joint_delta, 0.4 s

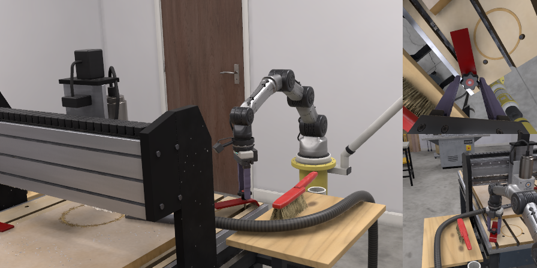R joints -3 43 12 54 0 71 -136, 577 30 927, 0 0 -100, -66 -75 0, 45. Camera 1885 839 1468, -79 -58 -22, -58 81 -5

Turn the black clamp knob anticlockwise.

R502498502501504497179510
